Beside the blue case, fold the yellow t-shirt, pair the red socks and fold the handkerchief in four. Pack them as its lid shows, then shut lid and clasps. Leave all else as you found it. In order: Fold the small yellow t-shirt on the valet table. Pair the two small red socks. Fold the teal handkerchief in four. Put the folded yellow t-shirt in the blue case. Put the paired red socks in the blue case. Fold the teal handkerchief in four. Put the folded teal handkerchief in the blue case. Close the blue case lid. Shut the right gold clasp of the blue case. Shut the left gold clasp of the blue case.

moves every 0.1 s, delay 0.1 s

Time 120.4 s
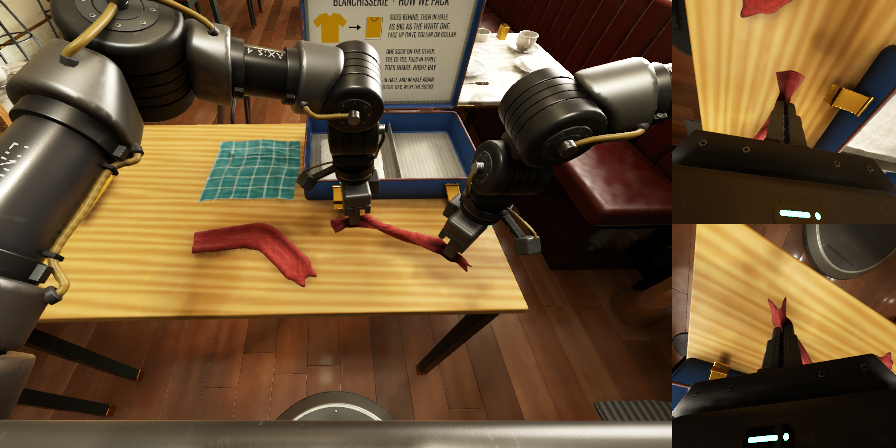C552 R554618329497600503425500433003e611523318 L508618349505600501492500600003e448530333 E500552

R466493499 L465493498499500501500
R464495501500500501500 L463496499
R461497503500499501500 L461497501500499501500
R458498503500498501500 L458498502500498500500
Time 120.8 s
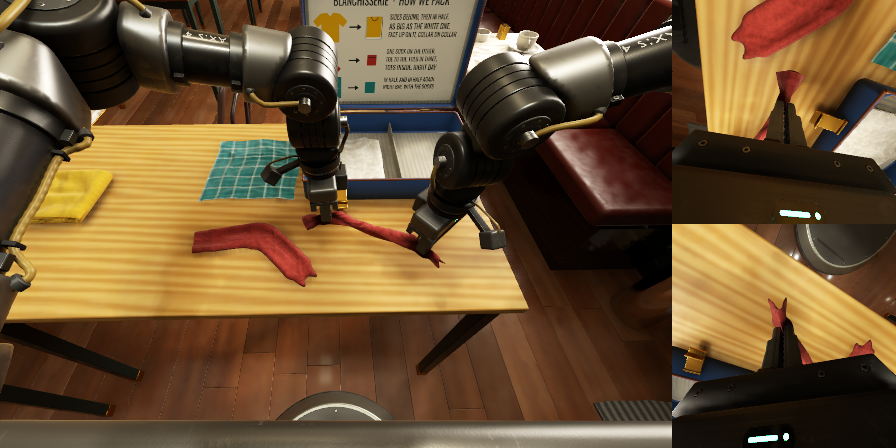C552 R540614329497600503425500433003e597519324 L494615349505600500492500600003e434527333 E500552

R455498503500497500500 L455498502500497500500
R453498504500496500500e454497509 L452498502500496500500e457496492
R453499505500496500500e454498506 L452498503500496500500e459495490
R455499505e456499504 L454499503
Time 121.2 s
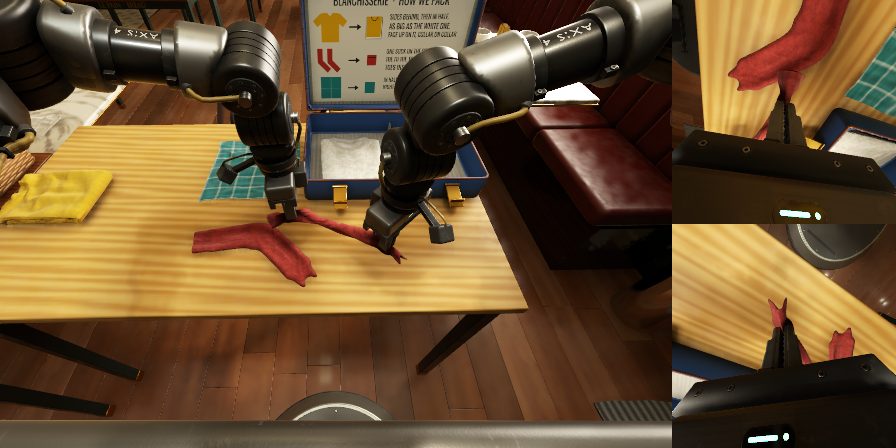C552 R522614331496600503428499430003e580518328 L475614350505600501488500599003e417526331 E500552

R458500505 L457500503499499501500
R461500506500499501500 L461500504
R463501506 L463501504500499500500
R465502505 L465502504
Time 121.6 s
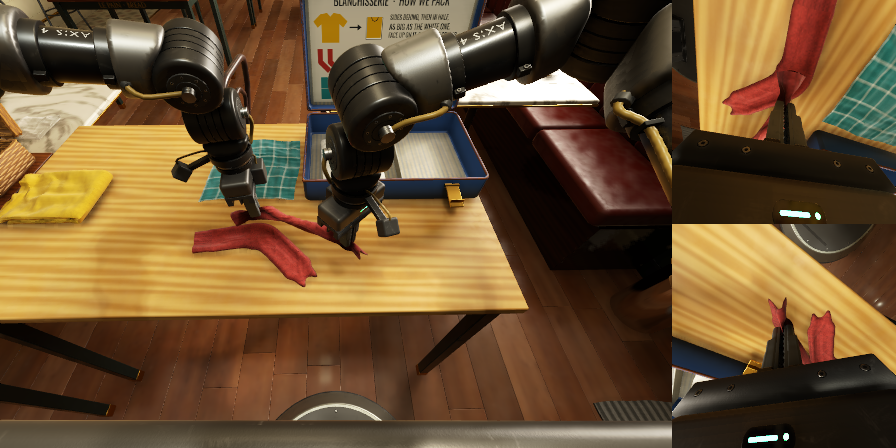C552 R504614333496600502430499429003e563519330 L457614351505600500485501599003e401526327 E500552

R465503505 L465503504
R467505505 L466504504
R468506505 L468505504
R470506505e468505494 L469506504e482502489
